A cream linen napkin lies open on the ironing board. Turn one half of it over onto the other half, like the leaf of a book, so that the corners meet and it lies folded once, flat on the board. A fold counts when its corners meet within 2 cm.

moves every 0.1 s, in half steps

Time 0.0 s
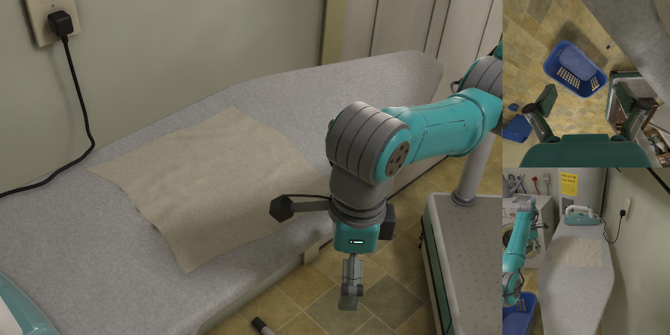C542 R531663378500600500506500600096

R503496501500500500492
R487478500496496508500
R464448500493488517484
R442430505491484522500
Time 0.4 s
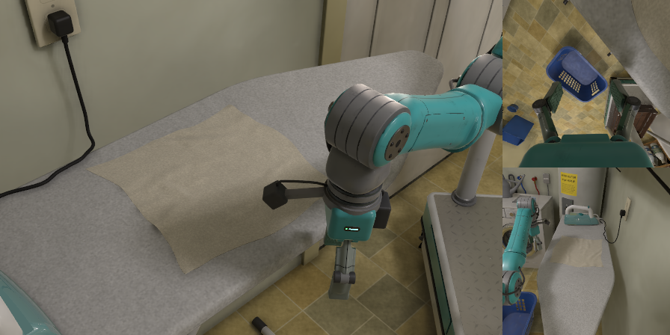C542 R526656378492600497500503600080

R428430512491482522492
R419440522494482519500
R414448527496482518491
R413458536497482516500
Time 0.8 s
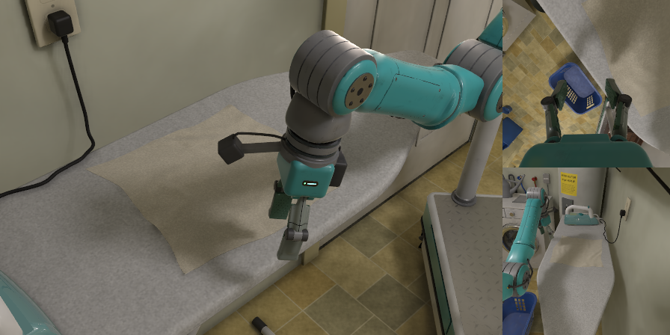C542 R510646382480598491487507599065

R412466541496482514491
R412474545496484514500
R413478549498484513491
R414484553498482513500
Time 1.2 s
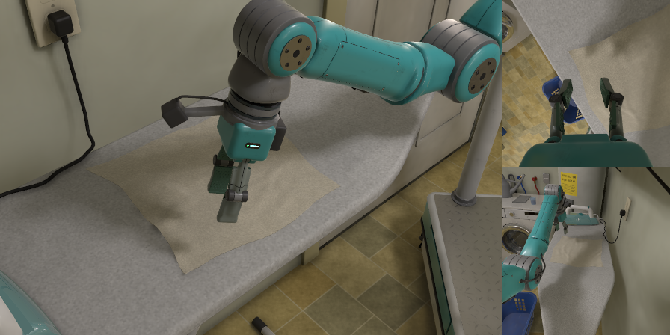C542 R487640393472595485472506596048

R414490553498482513492
R415494555498482513500
R416498556498482511492
R416500558498482511500
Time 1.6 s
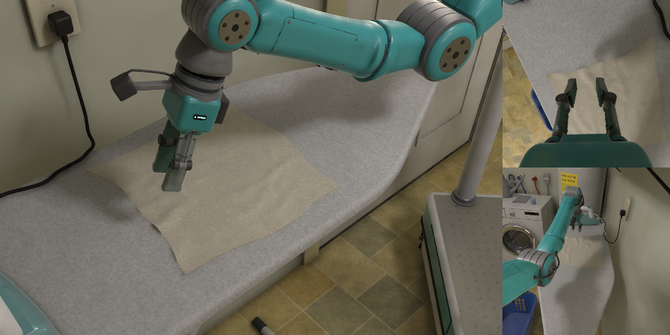C542 R468639405467592480458505591033

R419504560498482511496
R420508562498482511500
R422512563498482511500
R424514562496482512500
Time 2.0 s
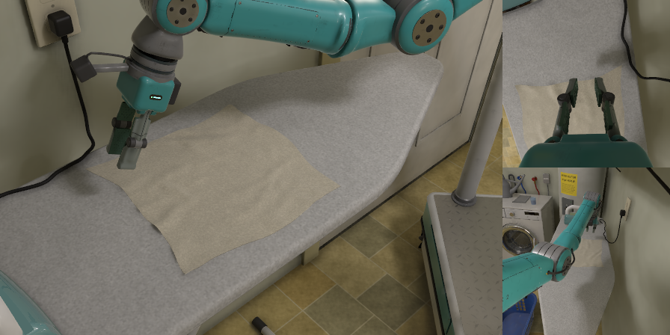C542 R450642418463589474446502584029

R428520561496482512500
R437526558497484510500
R449528549496486508500
R469520534498492505500
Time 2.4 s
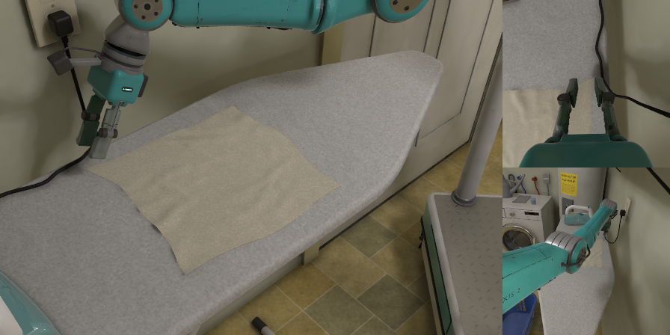C542 R436648430461586467436501577029

hold
R503498501499500503500
hold
hold
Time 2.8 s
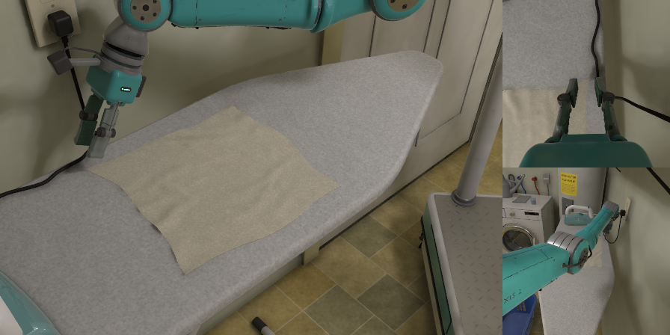C542 R436649431460585466436500577029

R503496501
hold
hold
R504494501
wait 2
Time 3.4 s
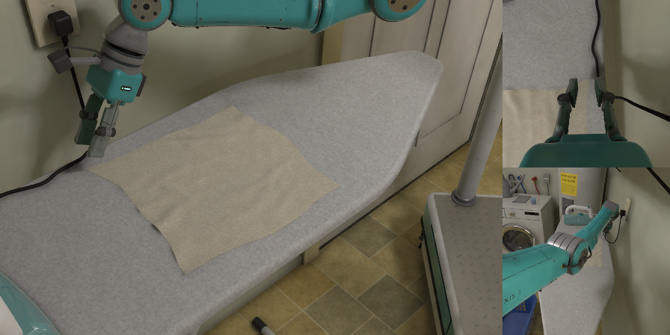C542 R436648430460585466436500577029

R503500501
R503512501499500503500
R500526500498500507500
R500532500
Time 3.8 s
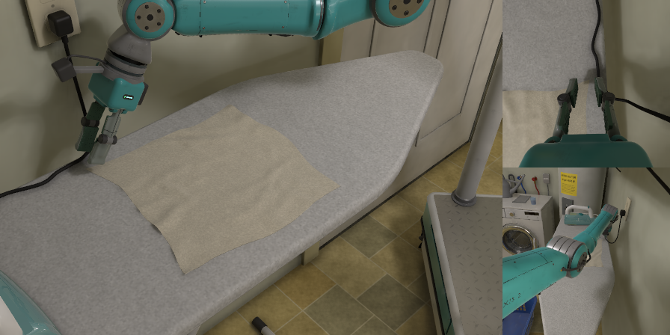C542 R436652430458584466436499577029

R500526500
R501518502499500498500
R503512501499500496489
R508504497
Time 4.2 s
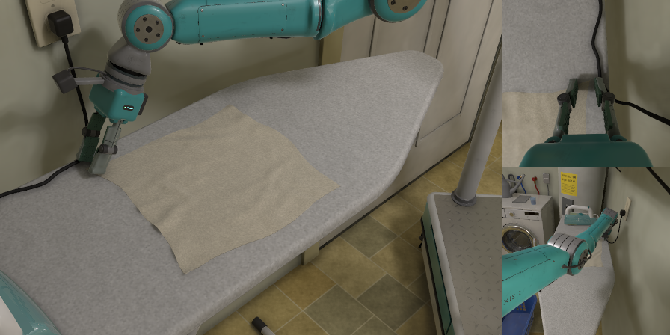C542 R435657430459584465436500577029

R513502494500500500479
R516502490
R512502492
R509502495
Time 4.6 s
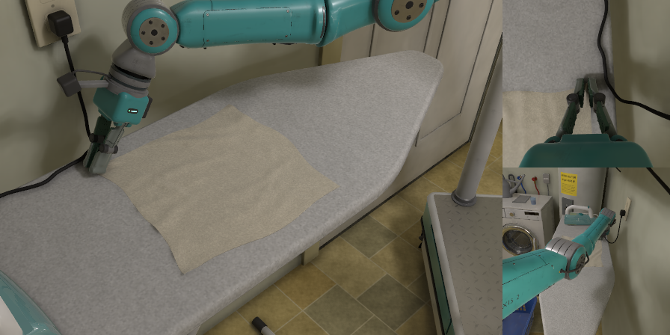C542 R437657428459584465436500577007

hold
hold
R506502500502500499495
hold
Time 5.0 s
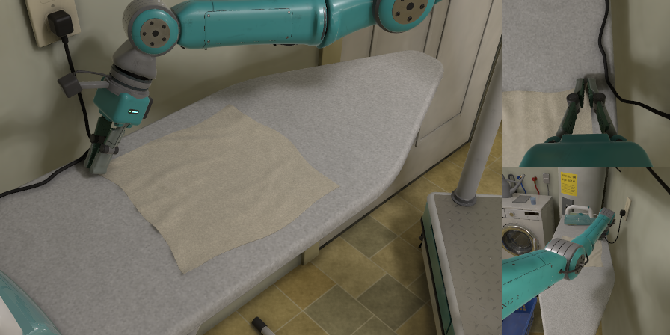C542 R437657428458584466436500577006

hold
R504502501499498498500
hold
R504502501500500500500
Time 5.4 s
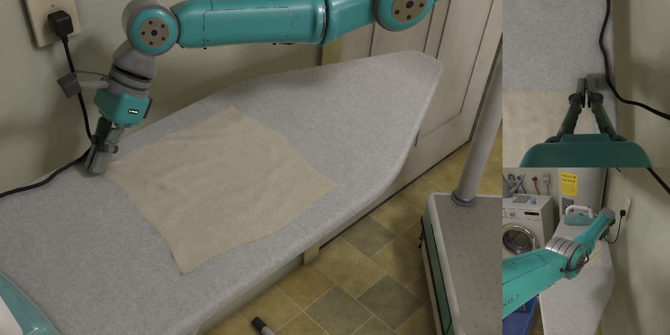C542 R437657428459584465435500576002

R504498501
R505478496508500499500
R508454493514500497500
R515440482516500497500
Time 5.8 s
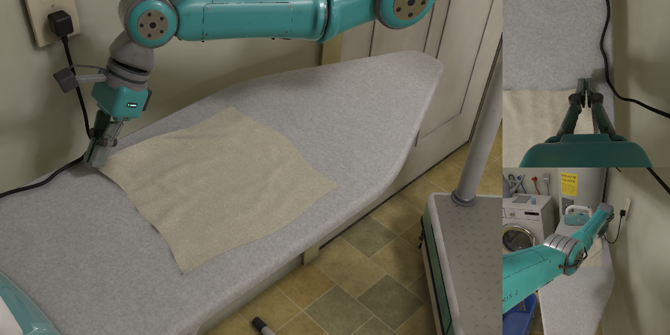C542 R438651427460587471435496576002

R520444478515502499500
R516466484510502499500
R507488496
R503494501
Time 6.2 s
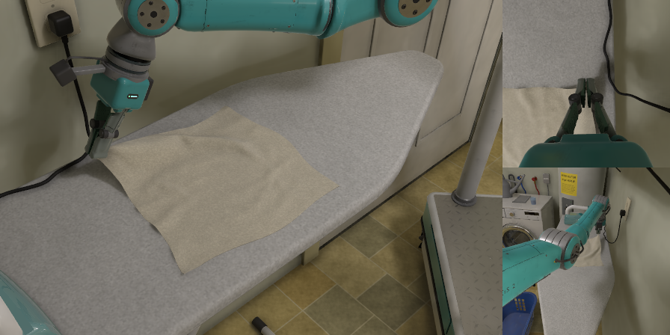C542 R440645424461589476436492576002

hold
hold
hold
R522476478506500500500
R543454452513500500500
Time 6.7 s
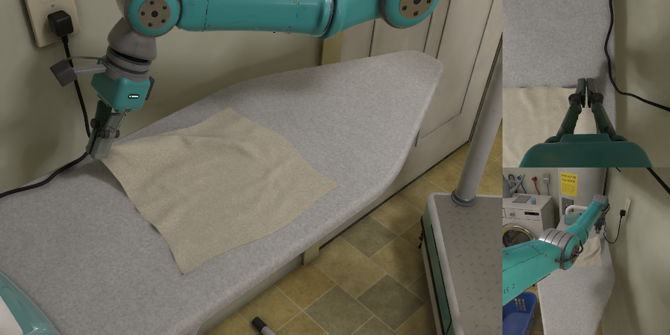C542 R442644422461589477436491576002

R556452434517502500500
R560464429516502499500
R564478423515502499500
R566488422513502502500
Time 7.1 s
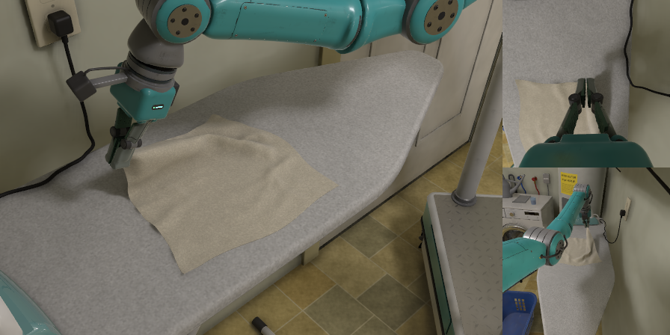C542 R453636408461591487436483575002

R567504424513500502500
R563516425513500502500
R560530429511502502500
R556540436511502502500
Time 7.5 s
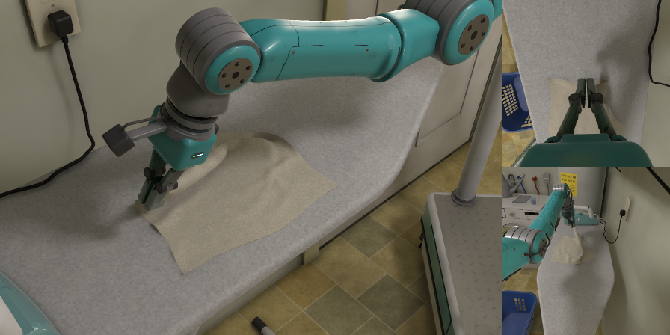C542 R466639391460591496437475574002

R544548451511502502500
R533550466510502503500
R519546481508500504500
R510538492505500502500
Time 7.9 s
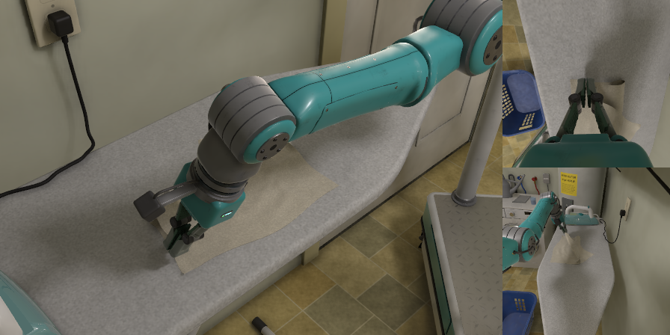C542 R475652381458590505439467572002

R506518498503500501500
R504502501
hold
hold
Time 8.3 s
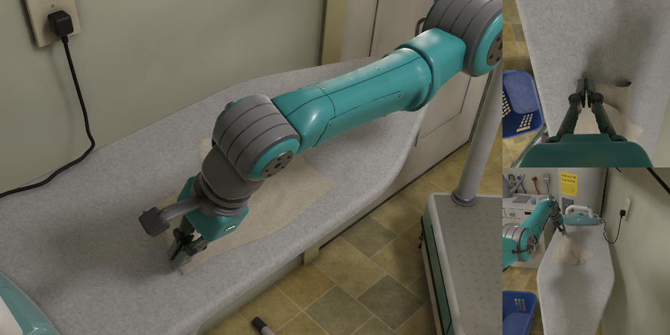C542 R476655380457590506439466572002

R501496502
hold
R503496501500500500510
hold
hold
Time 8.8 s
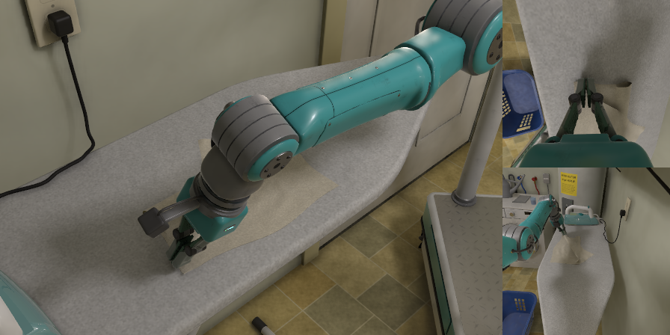C542 R475655380457590506439466572002

hold
hold
R503496503
R504484507498494501512
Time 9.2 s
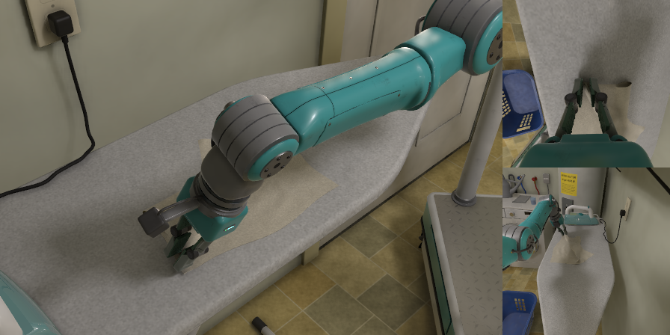C542 R476655380457590506439466572012

R508462516497484497500
R508450535496476493500
R507452557493470492500
R506462574492466490500
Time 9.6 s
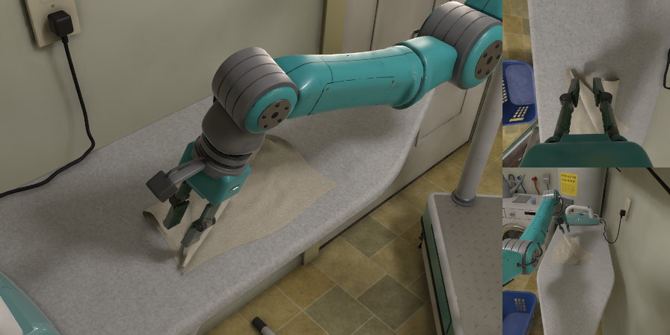C542 R477647385460592498429470564024

R505472583494464489500
R503480583494464489500
R504488585494466487500
R503492588495466487500
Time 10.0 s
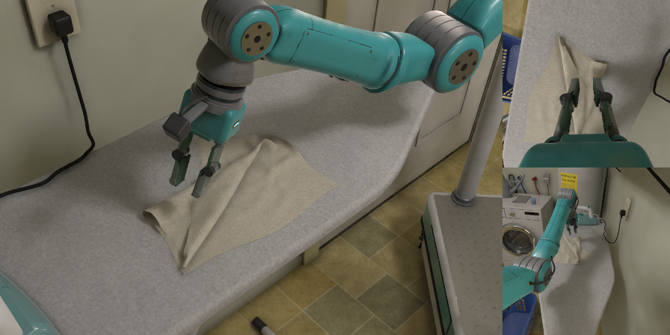C542 R478642405471594482411480541024

R502496586496464489500
R502502586496464489505
R502508586497466486500
R503512583497466486500
